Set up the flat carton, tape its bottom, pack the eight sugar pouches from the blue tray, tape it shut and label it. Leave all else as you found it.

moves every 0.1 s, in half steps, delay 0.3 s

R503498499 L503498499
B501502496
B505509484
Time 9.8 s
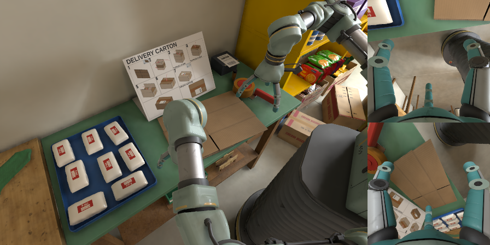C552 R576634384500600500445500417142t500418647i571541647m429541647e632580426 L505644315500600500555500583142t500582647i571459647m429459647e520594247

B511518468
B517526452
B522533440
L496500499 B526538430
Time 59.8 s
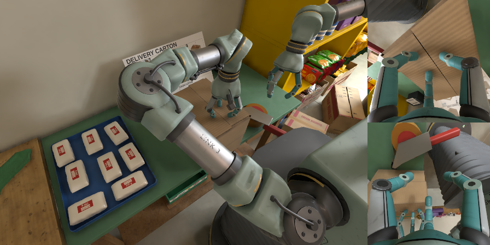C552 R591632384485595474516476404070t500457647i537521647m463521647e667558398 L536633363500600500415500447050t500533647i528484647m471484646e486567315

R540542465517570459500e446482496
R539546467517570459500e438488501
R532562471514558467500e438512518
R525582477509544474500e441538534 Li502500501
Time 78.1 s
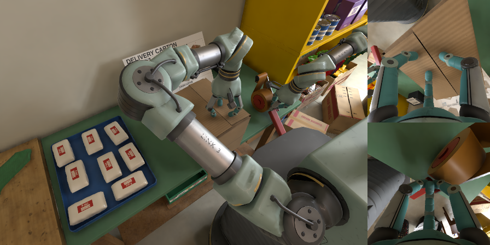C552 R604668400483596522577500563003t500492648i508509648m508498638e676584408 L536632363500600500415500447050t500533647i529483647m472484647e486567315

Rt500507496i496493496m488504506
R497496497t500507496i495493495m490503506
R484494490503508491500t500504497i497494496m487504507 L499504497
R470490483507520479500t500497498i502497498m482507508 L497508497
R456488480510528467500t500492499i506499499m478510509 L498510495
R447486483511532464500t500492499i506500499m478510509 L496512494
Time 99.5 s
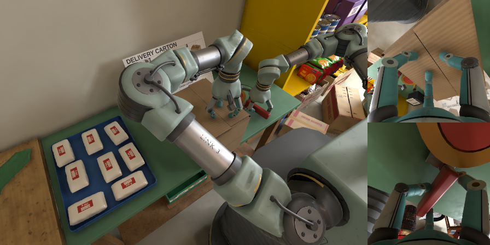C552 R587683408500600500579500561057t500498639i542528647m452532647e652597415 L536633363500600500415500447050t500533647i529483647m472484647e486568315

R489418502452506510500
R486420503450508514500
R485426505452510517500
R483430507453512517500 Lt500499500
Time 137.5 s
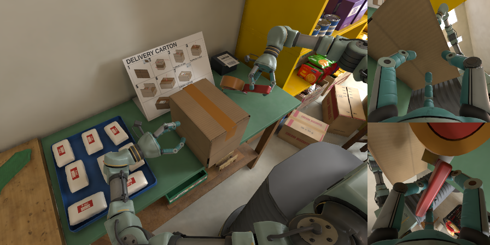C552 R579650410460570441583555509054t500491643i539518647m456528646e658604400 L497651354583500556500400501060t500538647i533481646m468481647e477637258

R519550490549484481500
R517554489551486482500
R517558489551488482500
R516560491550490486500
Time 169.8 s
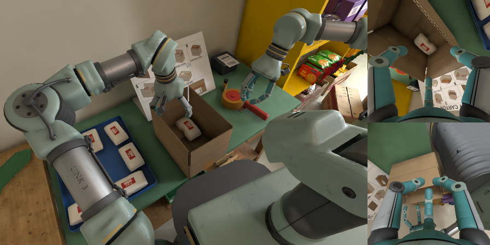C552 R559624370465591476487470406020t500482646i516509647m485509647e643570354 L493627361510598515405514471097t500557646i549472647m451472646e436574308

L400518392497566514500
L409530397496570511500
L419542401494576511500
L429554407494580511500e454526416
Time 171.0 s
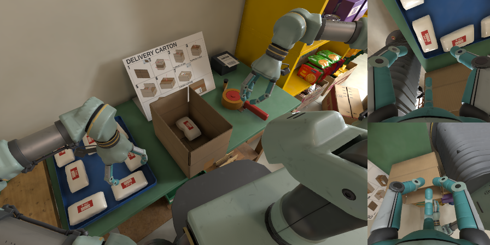C552 R559623370465591476487470406020t500482646i516509647m485509647e644570355 L455647317502600502437500577097t500557646i549472647m451472646e407582265

R501498498 L500564494
L501536498
hold
hold
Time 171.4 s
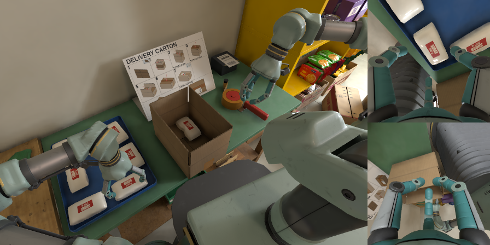C552 R559624370465591476487470406020t500482646i516509647m485509647e643570355 L452663312500600500449500586097t500557646i549472647m451472646e405591262

hold
hold
hold
hold
L502498501
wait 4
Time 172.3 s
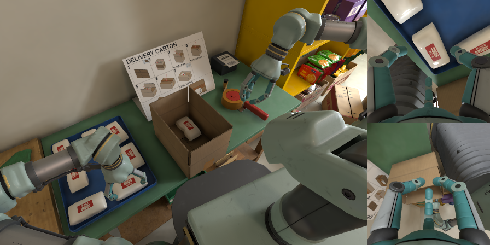C552 R559623370465591476487470406020t500482646i516509647m485509647e643570355 L453666312500600500449500586097t500557646i549472647m451472646e404594263

L501526498t500504501i504497500m496498501
L503554499500498500500
L503572497t500503500m497498500e501534522
L503568499
L496548505
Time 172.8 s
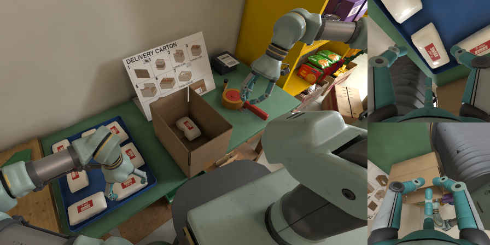C552 R559623370465591476487470406020t500482646i516509647m485509647e643570355 L453667313500600500449500586099t500558646i550472647m450471646e404594263

L492530512
L491520514
L492522512
L493526508i500504500
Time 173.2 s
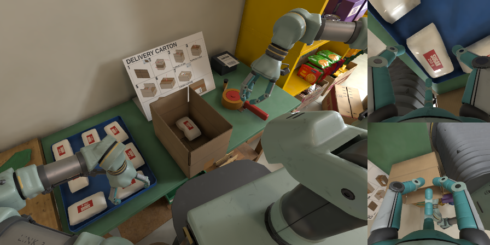C552 R559624370465591476487470406020t500482646i516509647m485509647e643570355 L453678313500600500448500585106t500561647i553469647m447470647e404599266

L494530504i499506501m499505501
Lm499505502
Li497508502m499506502
Li496509502
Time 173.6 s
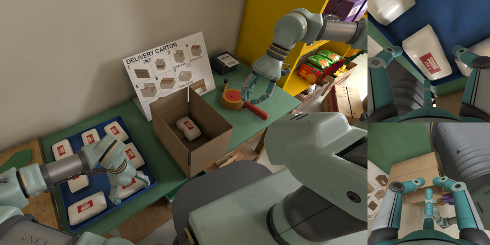C552 R559623369465591476487470405020t500482646i516509647m485509647e643570355 L452679315501600499448502585110t500561646i554464645m448465645e404599267

Li496511503m499507503
Li495512503m499508503
Li495513503m498509503
Lt500498500i493512502m502511502
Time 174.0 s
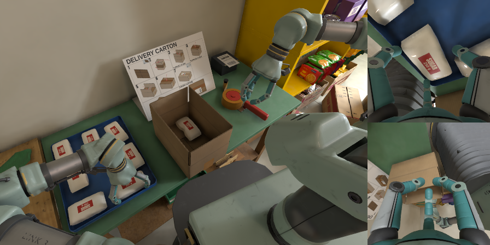C552 R559624370465591476487470406020t500482646i516509647m485509647e643570355 L452679315502600497448504585110t500561646i555463645m449464645e405600268

Lt500490500i488512501m509512501
Lt500490500i488511501
Lm510511501
Lt500496500i487511502m511512502
hold
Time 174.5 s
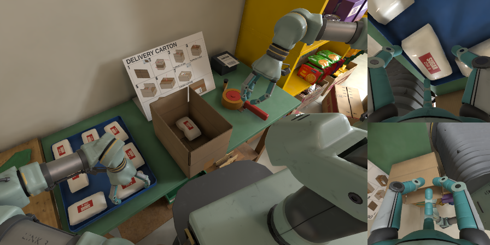C552 R559623370465591476487470405020t500482646i516509647m485509647e643570355 L452679315503600497448504585107t500557647i555465645m449465645e405600268

Lt500497500
Lt500497500
Lt500497500
Lt500497500
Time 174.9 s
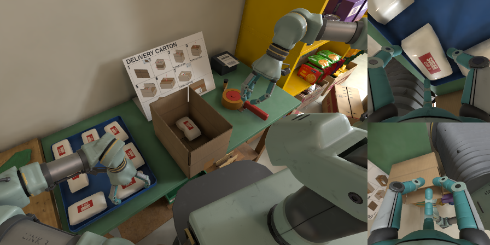C552 R559623370465591476487470406020t500482646i516509647m485509647e643570355 L453679315503600497448504585102t500549647i555465644m450466645e404600268

Lt500497500i497505502m501506502
Li492508503m505508502
Lt500493499i484513502m513513501
Lt500488498i477517501m520518500
L492524499t500488498i476518501m521518500
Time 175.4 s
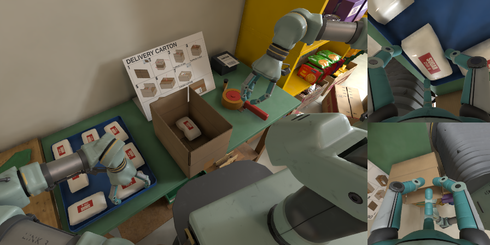C552 R559623370465591476487470405020t500482646i516509647m485509647e643570355 L452679315503600497448504585099t500545647i555464644m449465645e405600268

L491514501t500490497i475518500m522518499
L494490498t500488498i480514498m518514498
L498442499t500489498
L500406500t500492499i490509499m510508499
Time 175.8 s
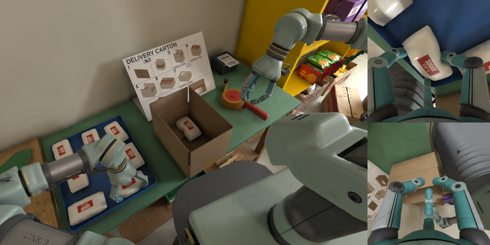C552 R559624370465591476487470406020t500482646i516509647m485509647e643570355 L452681315502600497448503585075t500536645i543472646m460474646e405600268

L505382504503494503500t500493499i494506499m507505499
L510378508503484503500t500494500i497504500m503503500e511434498
L517392517502472505500t500495500i498503500m501502500e515438516
L522406527501460504500i498503500m501502500e520444533
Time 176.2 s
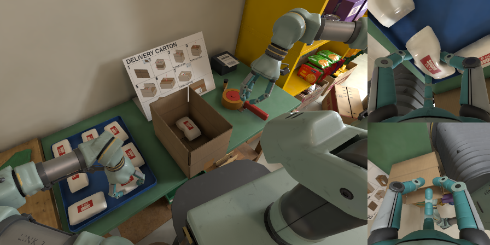C552 R559623370465591476487470406020t500482646i516509647m485509647e643570355 L451673315500600500448500585061t500534646i536477646m467479646e404598266

L526416535501452504500t500495499i498503500m501502500e524450545
L527422537502448507500t500496499i499503500m500501500
L528426535502446507500
L528426535502446507500
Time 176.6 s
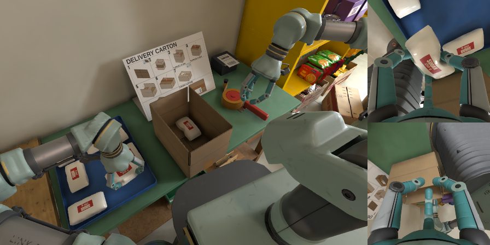C552 R559623370465591476487470406020t500482646i516509647m485509647e644570355 L453657318498600501436498577065t500535647i538476647m465479646e406588267

L528426535502446507500t500496499i499503499m500502500
L529426538504448508500
L529426538504448508500
L531426539504448508500
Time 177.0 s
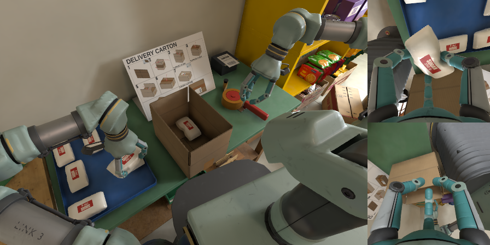C552 R559624370465591476487470406020t500482646i516509647m485509647e643570355 L457646324494600500417495555067t500535647i539475647m464478647e410581274

L535430540502448505500
L540436544502446505500
L547448553504446506500
L557458561504448508500
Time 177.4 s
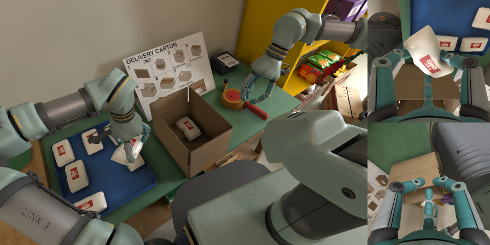C552 R559624370465591476487470406020t500482646i516509647m485509647e644570355 L462635330490600500405491530068t500536647i540475647m464478647e416574281

L568470571506448508500m500501500
L578480579506448508500t500499500
L586494586508448507500t500511500i498501500m499499500
L589500589508450507500
